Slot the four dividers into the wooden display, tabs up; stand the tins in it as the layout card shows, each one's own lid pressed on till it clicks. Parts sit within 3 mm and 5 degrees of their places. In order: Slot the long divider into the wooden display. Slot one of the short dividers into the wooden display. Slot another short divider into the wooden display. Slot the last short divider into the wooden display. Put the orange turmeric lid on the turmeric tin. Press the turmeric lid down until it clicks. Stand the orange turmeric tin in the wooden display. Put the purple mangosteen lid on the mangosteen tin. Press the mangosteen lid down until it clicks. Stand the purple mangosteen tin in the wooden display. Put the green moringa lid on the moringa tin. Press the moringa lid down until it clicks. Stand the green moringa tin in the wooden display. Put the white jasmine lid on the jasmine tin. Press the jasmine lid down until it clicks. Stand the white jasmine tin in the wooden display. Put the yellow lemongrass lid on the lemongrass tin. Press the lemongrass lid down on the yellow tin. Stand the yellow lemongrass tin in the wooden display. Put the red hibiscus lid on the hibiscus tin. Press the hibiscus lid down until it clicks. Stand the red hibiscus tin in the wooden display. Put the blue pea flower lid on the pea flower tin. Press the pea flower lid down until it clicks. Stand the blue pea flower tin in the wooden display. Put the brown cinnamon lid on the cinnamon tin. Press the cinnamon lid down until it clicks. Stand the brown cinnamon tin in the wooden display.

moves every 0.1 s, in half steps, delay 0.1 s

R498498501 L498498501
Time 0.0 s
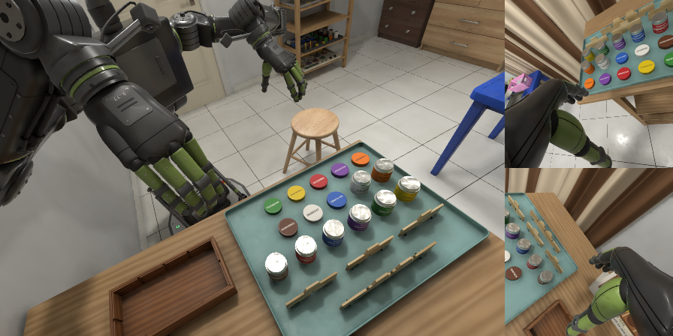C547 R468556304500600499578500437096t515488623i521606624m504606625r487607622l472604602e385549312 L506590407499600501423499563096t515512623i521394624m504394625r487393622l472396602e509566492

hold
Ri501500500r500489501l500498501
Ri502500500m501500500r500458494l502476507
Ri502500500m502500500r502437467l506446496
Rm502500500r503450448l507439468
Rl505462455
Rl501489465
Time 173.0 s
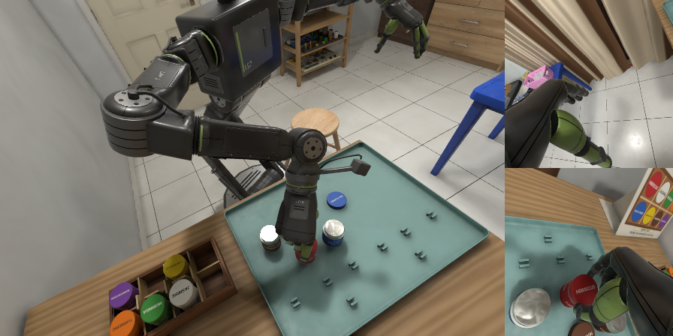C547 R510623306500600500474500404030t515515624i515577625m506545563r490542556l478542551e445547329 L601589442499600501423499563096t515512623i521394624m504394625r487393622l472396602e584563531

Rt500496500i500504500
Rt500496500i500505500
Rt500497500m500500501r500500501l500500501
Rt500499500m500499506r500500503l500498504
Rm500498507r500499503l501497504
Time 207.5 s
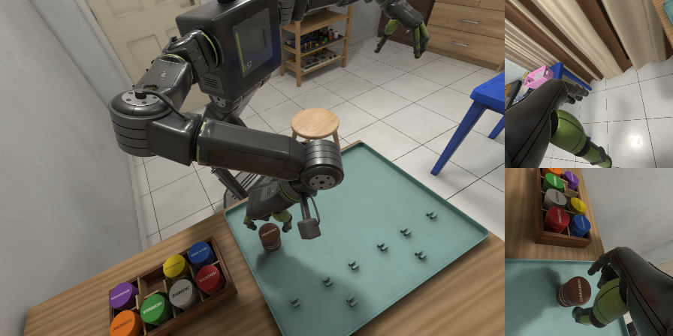C547 R491618315500600500400500508039t515510624i515583625m506544574r490540566l479539560e448547329 L601589442499600501423499563096t515512623i521394624m504394625r487393622l472396602e584563531

R500498509499462498500
R500498509500462500500
R499500507500462500500e496488502
R501500506500462500500
R502498508500462500500
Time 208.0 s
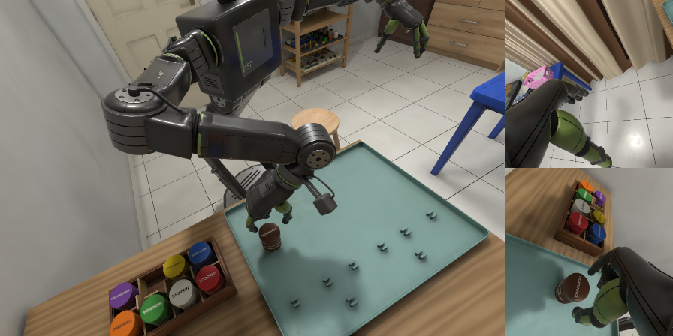C547 R492618317500600500404500472039t515510624i515583625m506544574r490540566l479539560e446545329 L601589442499600501423499563096t515512623i521394624m504394625r487393622l472396602e584563531

R502496508500462500500
R502498508500462500500
R500498509500462500500
R500498509500462500500
R502498508499462498500
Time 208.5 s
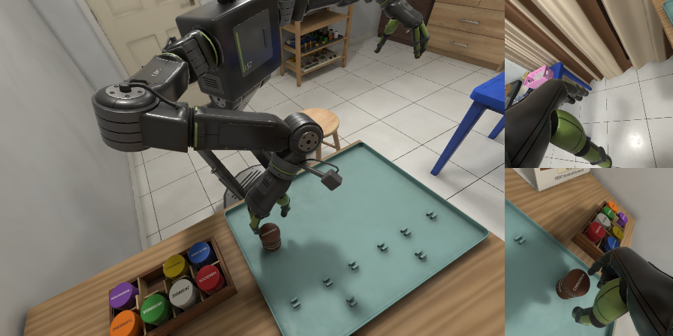C547 R492618318500600500418500443039t515510624i515583625m506544574r490540566l479539560e443544329 L601589442499600501423499563096t515512623i521394624m504394625r487393622l472396602e584563531

R502498508501462497500
R500498509502462499500
R502498508500462500500
R502498508500462500500
R502498508499462498500
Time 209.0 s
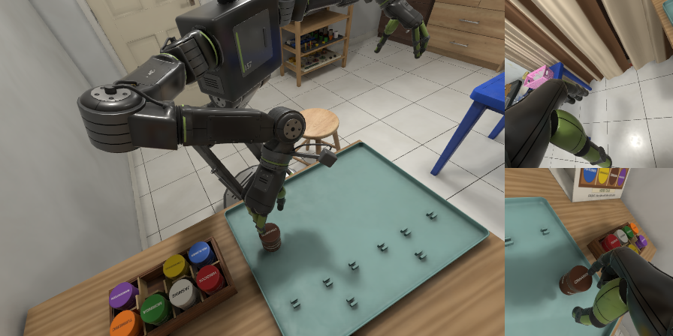C547 R493618320500600500446500416039t515510624i515583625m506544574r490540566l479539560e436544330 L601589442499600501423499563096t515512623i521394624m504394625r487393622l472396602e584563531

R499498507499466498500
R499498507500472500500e482496504
R500498504500482500500
hold
hold
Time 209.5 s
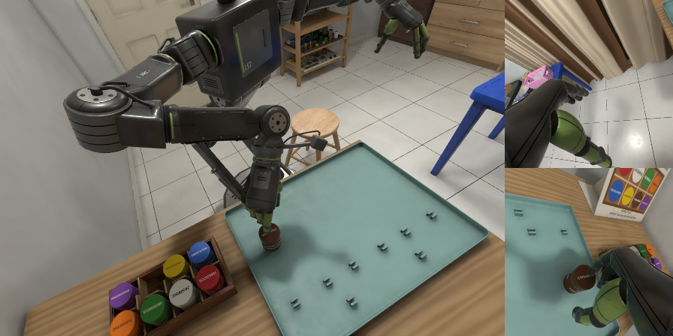C547 R493618322500600500467500405039t515510624i515583625m506544574r490540566l479539560e431544330 L601589442499600501423499563096t515512623i521394624m504394625r487393622l472396602e584563531

hold
R498504505
R498510510
R497512508
R497512504e504514498
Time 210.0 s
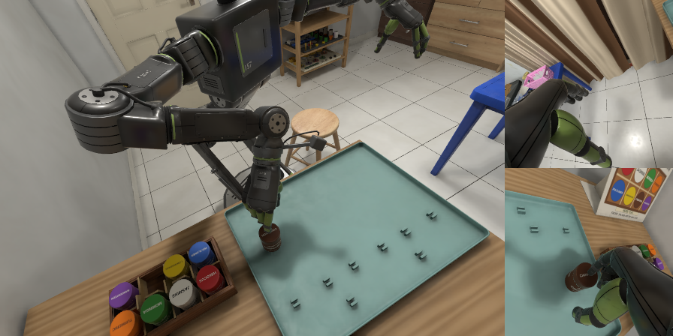C547 R493620323500600500468500405039t515510624i515583625m506544574r490540566l479539560e432544330 L601589442499600501423499563096t515512623i521394624m504394625r487393622l472396602e584563531

R498518501e501522497
R498526501
R496526502
R496520502
R496504500i502499501
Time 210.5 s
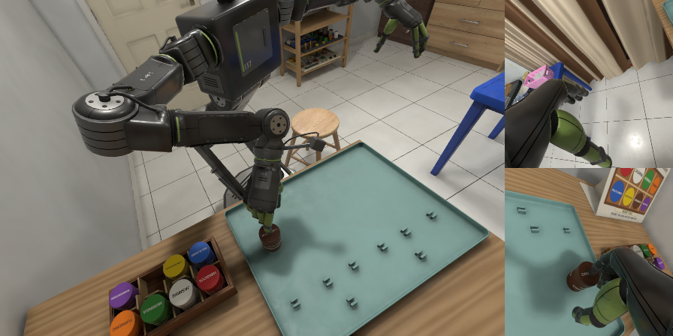C547 R494621323500600497468497405039t515510624i514584625m506544574r490540566l479539560e433547330 L601589443499600500423499563096t515512623i521394624m504394625r487393622l472396602e584563531

R495488494
R489486472i501498501
R482490453
R481500460i499500500
R490508478
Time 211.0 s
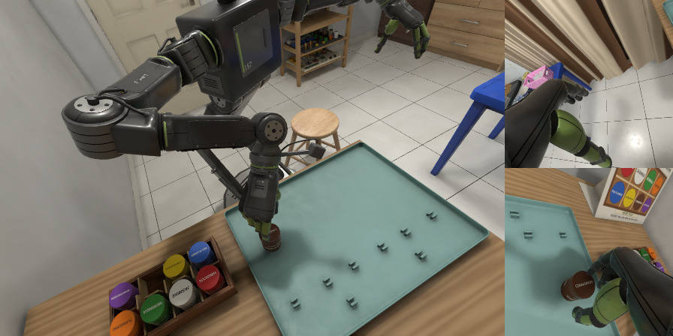C547 R491619316500600500468500405038t515510624i515582626m506544574r490540566l479539560e427547331 L601589442499600501423499563096t515512623i521394624m504394625r487393622l472396602e584563531

R496518491
R499524498
R499516503
R499504503499500498500
hold
